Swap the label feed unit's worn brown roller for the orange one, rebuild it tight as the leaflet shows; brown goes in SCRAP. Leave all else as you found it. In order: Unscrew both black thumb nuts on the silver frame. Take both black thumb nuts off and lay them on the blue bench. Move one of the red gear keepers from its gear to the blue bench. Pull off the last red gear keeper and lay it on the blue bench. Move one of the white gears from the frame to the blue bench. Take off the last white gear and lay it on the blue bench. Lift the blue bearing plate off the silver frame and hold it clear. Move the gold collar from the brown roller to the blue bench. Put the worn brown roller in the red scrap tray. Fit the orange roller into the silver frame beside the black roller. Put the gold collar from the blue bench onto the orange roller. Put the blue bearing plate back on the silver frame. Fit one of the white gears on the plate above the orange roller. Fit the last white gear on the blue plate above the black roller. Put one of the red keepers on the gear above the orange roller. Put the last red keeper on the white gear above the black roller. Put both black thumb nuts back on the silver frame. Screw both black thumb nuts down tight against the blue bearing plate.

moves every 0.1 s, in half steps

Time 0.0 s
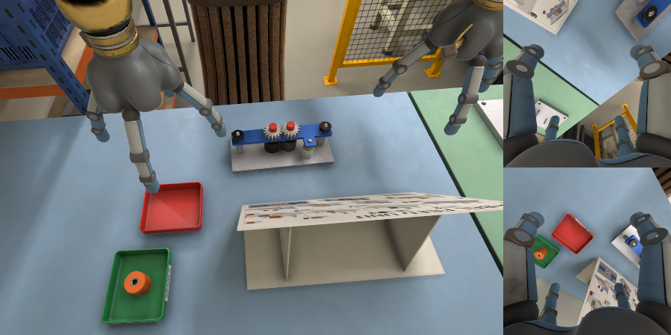C558 R456597330500600500600500504195t500390679i609500679m500609679r391500679e388545407 L594605365500600500400500496195t500610679i610500679m500390679r390500679e553569454

R499498502 L499498502i499500500m500501500r501500500
R497498503500504500500t500506500i494500500m500494500r506500500 L497498501500504500500t500494500i494500500m500506500r506500500
R494498504500512500500t500512500i489500500m500489500r511500500 L491498501500508500500t500488500i488500500m500512500r512500500
R491498507498524499500t500511500i489500500m500489500r511500500 L481498500500518500500t500489500i489500500m500512500r512500500
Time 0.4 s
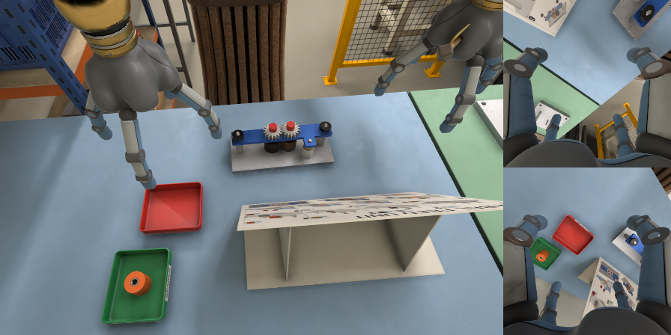C558 R455597330500600500600500497182t500399679i601500679m500601679r399500679e389545408 L593605364500600500400500501182t500601679i600500679m500400679r400500679e552569454

R487498512500538500500t500509500i489500500m500489500r511500500 L469498497498530499500t500491500i489500500m500511500r511500500
R479500516500556500500t500506500i489500500m500489500r511500500 L455500495498542499500t500494500i489500500m500511500r511500500
R473500516500572500500t500505500i489500500m500489500r511500500 L443500493500554500500t500495500i489500500m500511500r511500500
R478500515500562500500t500505500i489500500m500489500r511500500 L453498494500546500500t500494500i489500500m500511500r511500500
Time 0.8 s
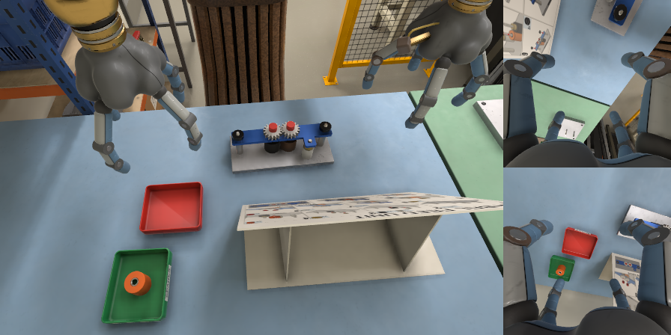C558 R452597332501600500592499460162t500407679i589500679m500589679r411500679e392551415 L584605363500600500405500530162t500593679i589500679m500411679r411500679e551570456

R488498509499532502500t500507500i489500500m500489500r511500500 L473498497500524500500t500493500i489500500m500511500r511500500
R496500505499512502500t500508500i489500500m500489500r511500500 L489500500500510500500t500492500i489500500m500511500r511500500
R499500504500508500500t500508500i489500500m500489500r511500500 L494500500499506502500t500492500i489500500m500511500r511500500
R499498504500508500500t500508500i489500500m500489500r511500500 L494498500499506502500t500491500i488500500m500512500r512500500
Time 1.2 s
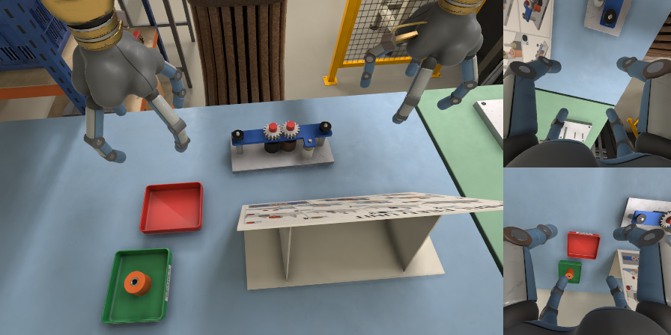C558 R450597333501600500583499444138t500417679i575500679m500575679r425500679e393553417 L580605362500600500409500542137t500582679i574500679m500426679r426500679e550570456

R496498505500508500500t500509500i489500500m500489500r511500500 L493498502500506500500t500491500i488500500m500512500r512500500
R496498505500508500500t500509500i488500500m500488500r512500500 L493498502500506500500t500491500i488500500m500512500r512500500
R496498505500508500500t500509500i488500500m500488500r512500500 L493498502500506500500t500491500i488500500m500512500r512500500
R497498503499508502500t500509500i488500500m500488500r512500500 L494498500500506500500t500490500i488500500m500512500r512500500
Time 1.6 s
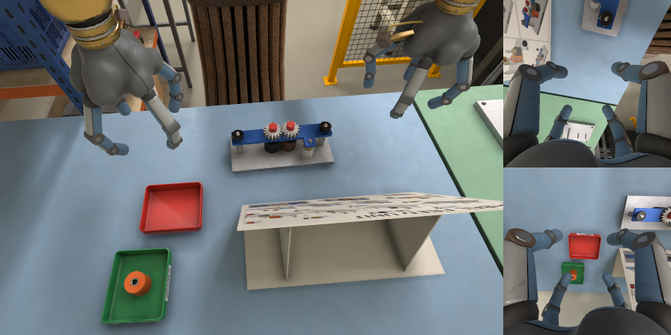C558 R449597334500600500579500439113t500429679i561500679m500561679r439500679e394554418 L578605362500600500412500547111t500571679i560500679m500440679r440500679e550570456

R497500503499508502500t500511500i487500500m500487500r513500500 L492500499500506500500t500488500i488500500m500512500r512500500
R499498504500508500500t500512500i487500500m500487500r513500500 L492498499500506500500t500488500i487500500m500513500r513500500e509500499
R496498505500508500500t500512500i487500500m500487500r513500500 L492496499500508500500t500488500i487500500m500513500r513500500e515500499
R496498505500508500500t500513500i487500500m500487500r513500500 L496496501498508499500t500487500i487500500m500513500r513500500e517498500
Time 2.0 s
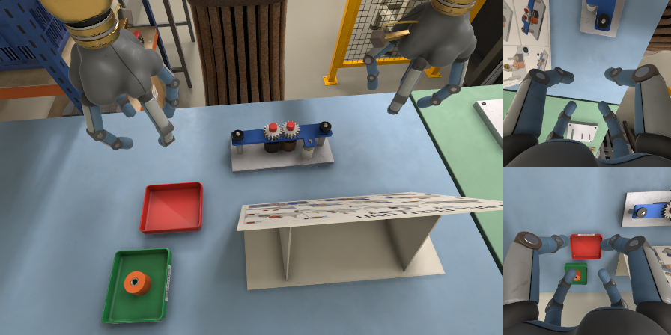C558 R448597334500600500575500434083t500443679i546500679m500546679r454500679e395555419 L577605361500600500414500552081t500556679i545500679m500455679r455500679e551570457

R496498505500508500500t500513499i487500499m500487499r513500499 L494498500500506500500t500487500i487500500m500513500r513500500e517498500
R496498505500508500500t500513499i487500499m500487499r513500499 L493500502499506502500t500487500i487500500m500513500r513500500e517498500
R496500505500508500500t500513500i494500500m500494500r506500500 L492502504499506502500t500487499i494500499m500506499r506500499e516500502
R497500503500510500500t500512500i495500500m500495500r505500500 L492500504500506500500t500487499i494500499m500506499r506500499
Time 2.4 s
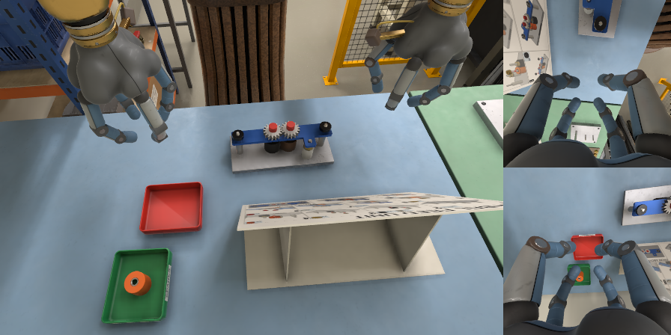C558 R448597334500600500571500430056t500458679i533500679m500533679r467500679e395555420 L576605361500600500417500555054t500541679i533500679m500468679r468500679e554570458

R497498503500510500500t500512500i496500500m500496500r504500500 L492498504500508500500t500493500i498500499m500502499r502500499
R496498505500508500500t500503499i493500498m500493498r507500498 L493498502500508500500t500493497i485500494m500515494r515500494
R496498505500508500500t500512494i477500490m500477490r523500490 L493500502500506500500t500499500i498500500m500501500r501500500
R497498503500508500500t500503500i499500500m500499500r501500500e497496497 L493500502500506500500t500498499i498500499m500502499r502500499
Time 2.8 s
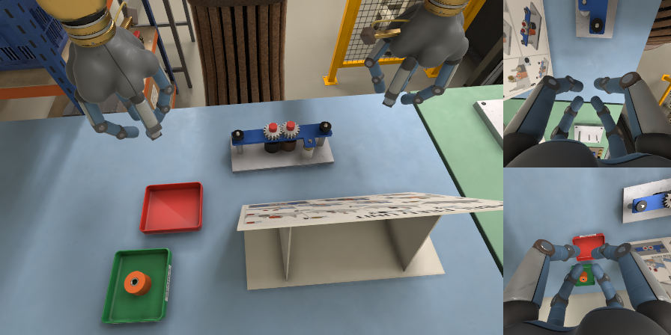C558 R447597335500600500565500424028t500472676i519500674m500519674r481500674e396556421 L574605361500600500420500560037t500532678i525500677m500475677r475500677e554570458

R499500504500508500500t500508497i492500496m500492496r508500496e497496497 L493498502500506500500t500488496i488500494m500512494r512500494
R496500505500508500500t500495503i511500505m500511505r489500505 L494498500500506500500t500500501i503500502m500497502r497500502
R496498505500508500500t500499501i502500501m500502501r498500501 L494498500500508500500t500501501i500500501m500500501r500500501
R497498503500508500500t500497503i508500504m500508504r492500504 L493498502500508500500t500495497i492500496m500508496r508500496
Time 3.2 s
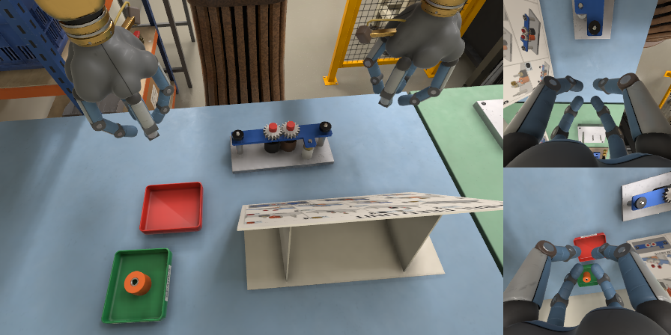C558 R446597335500600500561500421034t500471678i525500677m500525677r475500677e396556422 L573605361500600500423500564034t500529678i524500677m500476677r476500677e554570458

R496500505500514500500 L487498502500510500500t500500501i505500502m500495502r495500502
R485498512500544500500 L459498496500538500500e514498496
R472498520500578500500 L426498488500574500500i511500505m500489505r489500505e517498493
R466498524500594500500i501500500m500501500r499500500 L407498486500594500500e513498488
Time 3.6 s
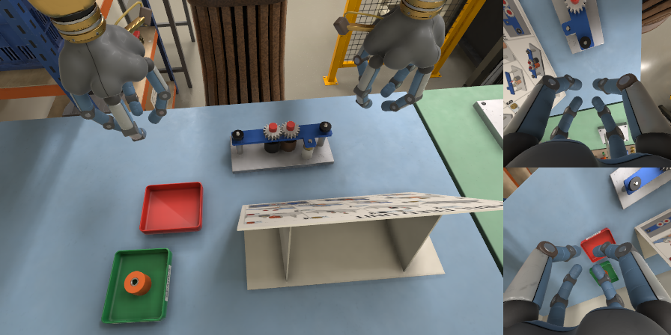C558 R442597338501600500523500403038t500471679i529500679m500529679r471500679e399559426 L561605359500600500453500588037t500529678i528500678m500472678r472500679e555569458

R466500524499596502500e520518533 L403498487500592500500e510496482
R467500522499596502500e496508522 L407498486499590502500
R465502521500596500500e479502518 L407500486499592502500
R465506521500598500500e480502520 L405500485499594502500
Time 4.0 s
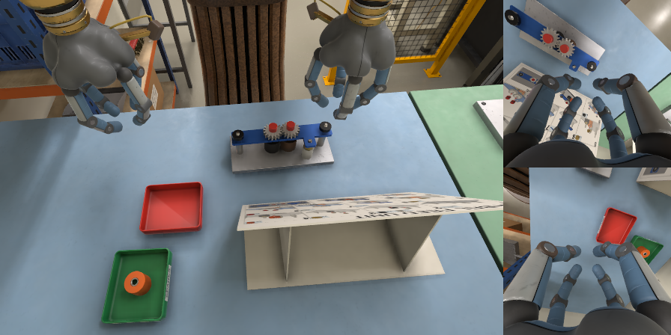C558 R435598342500600499452500412039t500470679i529500679m500529679r471500679e400563434 L541605355501600500521500598038t500529679i529500679m500471679r471500679e557569454

R464518523502602501500e508512532 L400498483500598500500
R463534525502606501500e536520542 L393498483500604500500
R469552523500600500500e546524548 L391498484501608503500
R471568522499588502500e545520546 L393498483501608504500
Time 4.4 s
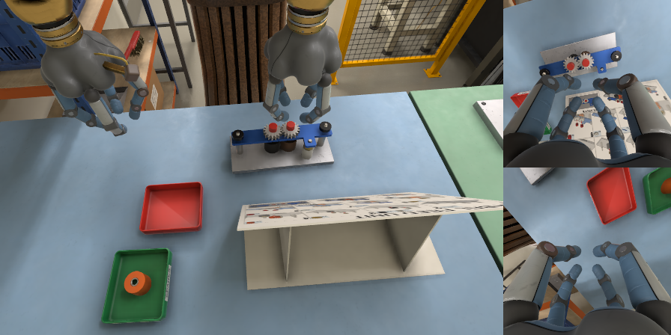C558 R427607347501600500404501470039t500470679i529500679m500529679r471500679e406567443 L517605351501600501585499553038t500529679i529500679m500471679r471500679e563565442

R475570517499570502500 L393498483499606504500
R480560514499554502500 L392498483499604504500
R488544511499538502500 L397502485499598502500
R493528508499522502500 L408510484499590502500
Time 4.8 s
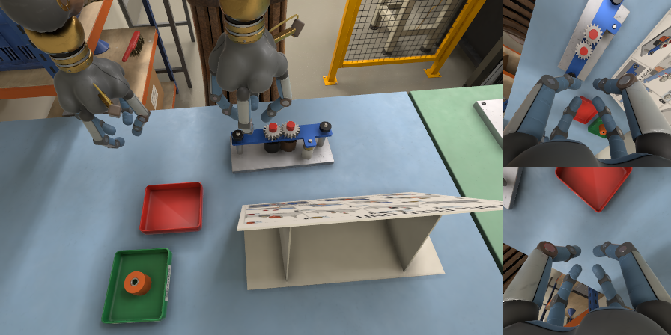C558 R424619349500600500400500508039t500470679i529500679m500529679r471500679e413569451 L495606347502600500598498479038t500529679i529500679m500471679r471500679e566556423

R496512505499510502500 L422524487501578504500
L433538491501566504500
R501498503498500499500 L447546494499552504500
L460546494499540504500
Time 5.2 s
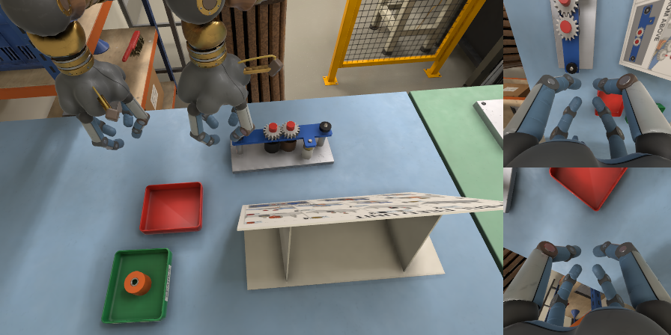C558 R423620349500600500401500511039t500470679i529500679m500529679r471500679e414569452 L481616345501600501578499437038t500529679i529500679m500471679r471500679e562549411

L472534496499528504500
L484520498499516504500
L494508500497506503500
hold
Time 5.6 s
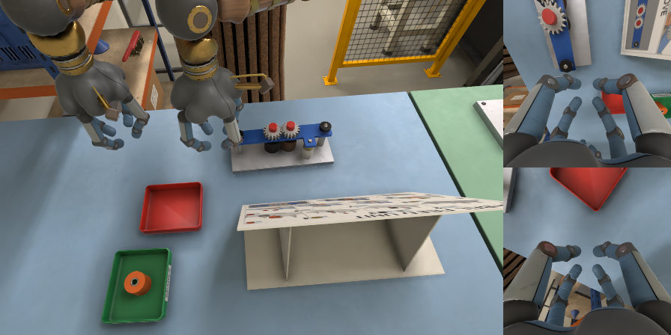C558 R423620349500600500401500510039t500470679i529500679m500529679r471500679e415570452 L478620344500600500570500429038t500529679i529500679m500471679r471500679e560548409

hold
L501498503500500500500
R501498503
hold
R502496505
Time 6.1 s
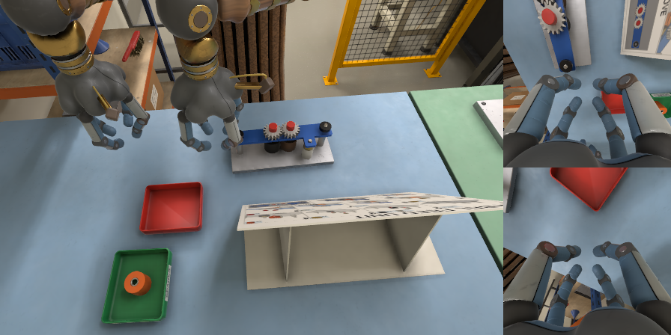C558 R423620349500600500401500510039t500470679i529500679m500529679r471500679e415570452 L478620344500600500570500429038t500529679i529500679m500471679r471500679e560548409

hold
hold
hold
B499503502
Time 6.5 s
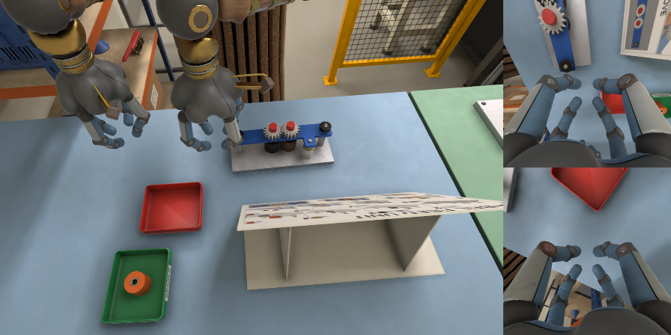C558 R423620350500600500401500510039t500470679i529500679m500529679r471500679e415570452 L478620344500600500570500429038t500529679i529500679m500471679r471500679e560548409

B496513509
B492527520
B488540529
B485549536
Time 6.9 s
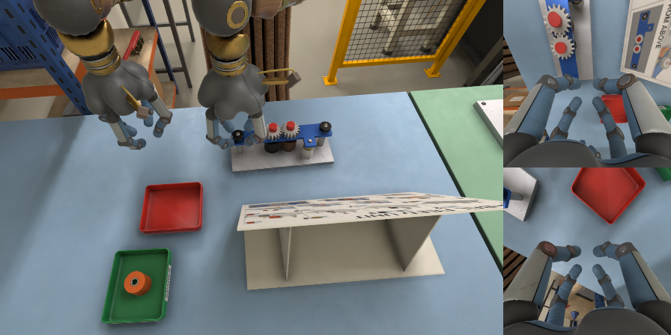C558 R435620349501600500400501506039t500470679i529500679m500529679r471500679e428570452 L490620346501600500573499432038t500529679i529500679m500471679r471500679e575549417

B483554539
B483553539
B485546534
B489535526
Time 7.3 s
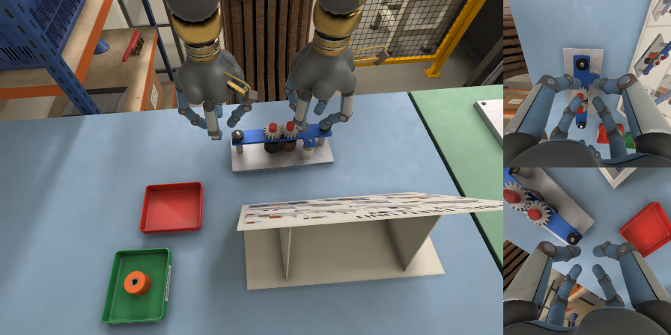C558 R477619355500600500400500495039t500470679i529500679m500529679r471500679e454570455 L532620358500600500580500440038t500529679i529500679m500471679r471500679e605549436

B494521517
hold
hold
hold
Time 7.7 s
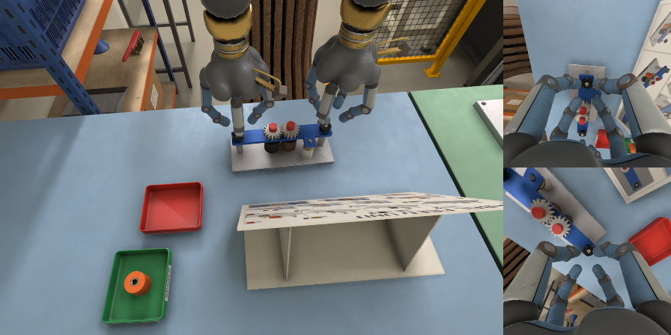C558 R489619357500600500400500491039t500470679i529500679m500529679r471500679e460569455 L544620362500600500583500444038t500529679i529500679m500471679r471500679e611548441

hold
hold
hold
hold
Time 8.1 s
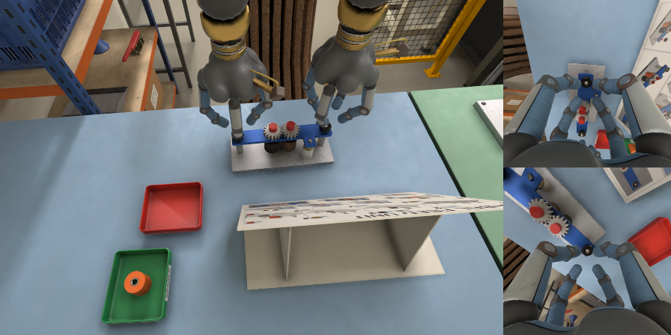C558 R489620356500600500400500491039t500470679i529500679m500529679r471500679e461570455 L544620362500600500583500444038t500529679i529500679m500471679r471500679e611549442

hold
hold
hold
R496512502 L498512503
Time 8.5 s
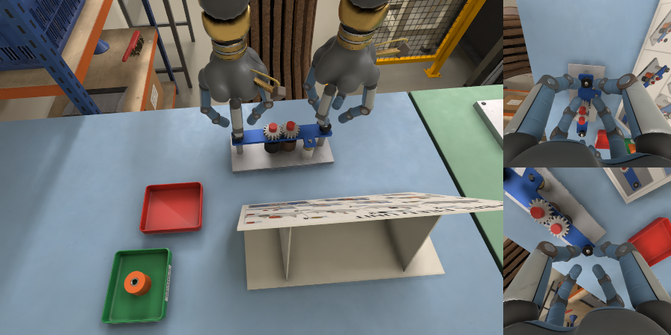C558 R489620356500600500400500491039t500470679i529500679m500529679r471500679e461570455 L543620362500600500583500444038t500529679i529500679m500471679r471500679e611548441

R495528504 L497528505
R497542505 L497542505
R498548503 L500546504
R499540502 L501540503
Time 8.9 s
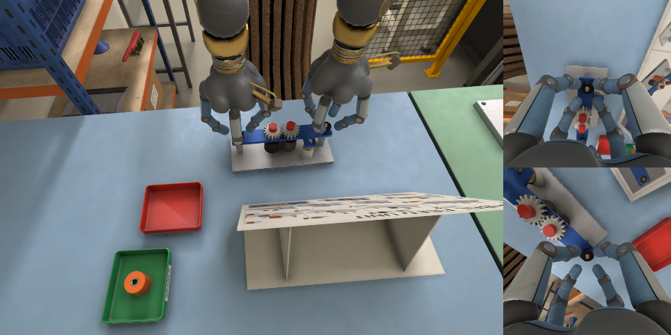C558 R488628356500600500400500491039t500470679i529500679m500529679r471500679e462570457 L543628362500600500583500444038t500529679i529500679m500471679r471500679e609550442

R501526503t500503500i497500500m500497500r503500500 L501526503t500498500i497500500m500503500r503500500
R501510503t500505500i495500500m500495500r505500500 L499510502t500496500i495500500m500505500r505500500
Rt500505500m500495500 Lt500496500i495500500m500505500r505500500
Rt500505500i495500500m500495500r505500500 Lt500496500i495500500m500505500r505500500
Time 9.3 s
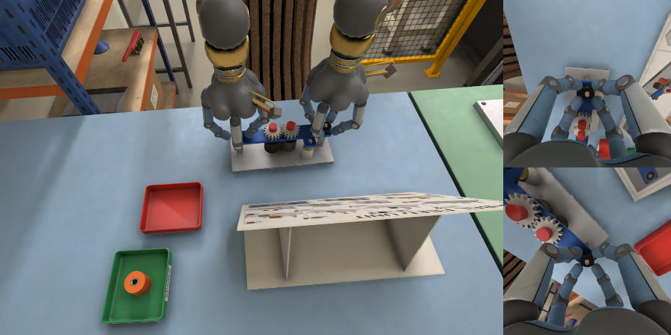C558 R488632356500600500400500491031t500475679i525500679m500525679r475500679e463570458 L543632362500600500583500444031t500526679i525500679m500475679r475500679e608550443

Rt500505500i495500500m500495500r505500500 Lt500496500i495500500m500505500r505500500
Rt500503500i495500500m500495500r505500500 Lt500496501i494500500m500505500r505500500
Rt500503498i496500498m500496498r504500498 L501500503t500499500i498500499m500501499r501500499
Rt500508495i488500493m500488493r511500493 Lt500495497i491500495m500509495r509500495
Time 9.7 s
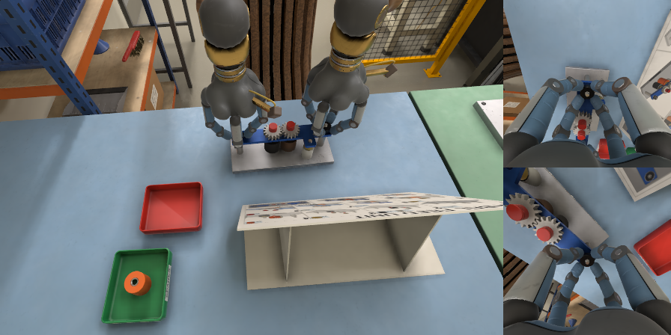C558 R488632356500600500400500491027t500477680i523500680m500523680r477500680e463570458 L543632362500600500583500444026t500523680i523500680m500477680r477500680e608550443

Rt500514492i481500489m500481489r518500489 Lt500490493i483500490m500516490r516500490
Rt500515492i479500488m500479488r520500488 Lt500486492i478500488m500521488r521500488
Lt500487493i479500488
Rt500510495i486500492m501486492r513500493
Rm501486493
Ri486499493
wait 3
L502496504
L501494505
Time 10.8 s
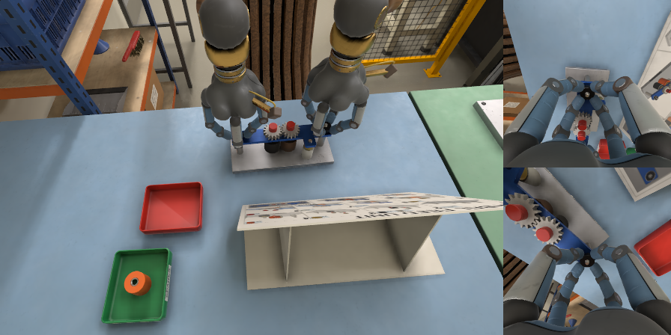C558 R488632356500600500400500491024t500478679i523500679m500522679r478500678e463570458 L543632362500600500583500444023t500522678i521500679m500479678r479500678e608550443

hold
hold
R501498503500460500500 L501494505500462500500m500519490
R501498503500418500500 L501494505500424500500
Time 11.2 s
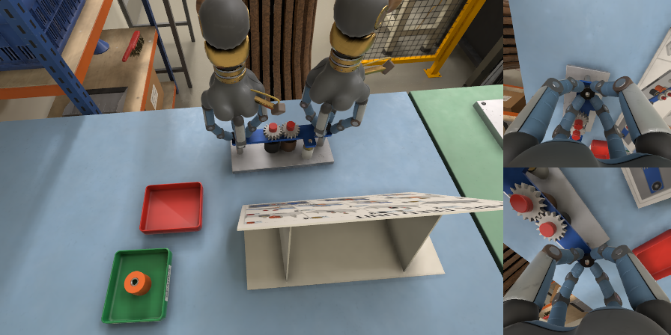C558 R488632356500600500405500470024t500478679i522500679m500522679r478500678e463570458 L543632362500600500592500460023t500522678i521500678m499479678r478500678e607551444

R501498503500404500500t500511495i484500492m501484492r515500493 L502494504500410500500
R501498503500404500500t500512493i482500490m501482490r517500491 L502496504500408500500
R501498503500404500500t500514493i480499489m501480489r519501490e484498488 L501496505500408500500e476514513
R501498503499402502500 L501496505500408500500
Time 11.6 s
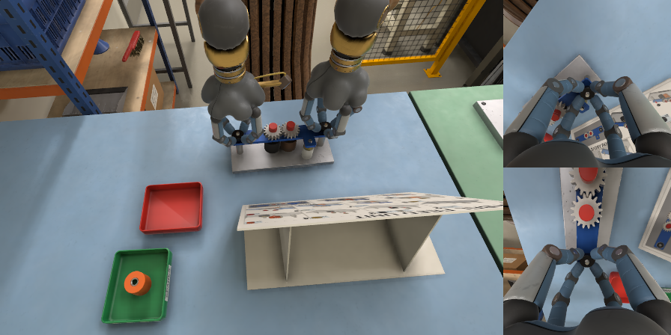C558 R488632356500600500449500414024t500478679i522500678m500522678r478500678e462570457 L543632362500600500596500528023t500522678i521500678m499479678r478500678e602556449

R501496503499402502500 L501496505500410500500
R501498503500404500500t500514492 L501496505500410500500
R501498503500404500500e479496488 L501494505500408500500
R500496504500404500500 L501496505500408500500
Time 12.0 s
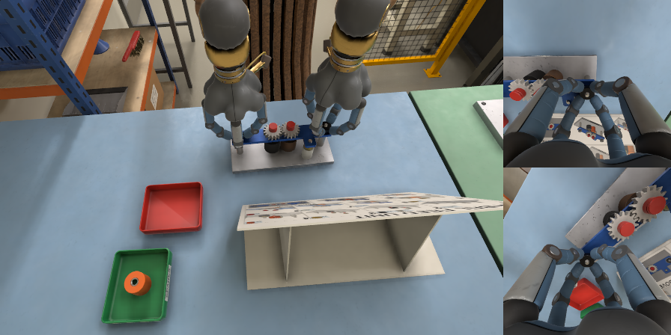C558 R488632356500600500520500402024t500478678i522500678m500522678r478500678e460570457 L543632362500600500557500582023t500521678i521499678m499479679r478500678e596559453

R500496504500404500500 L501496505501408498500i481501489m502520489
R501498503500402500500 L501494505501408498500
R501498503500402500500e472494485 L501496505500406500500
R500496504500400500500 L501496505500406500500
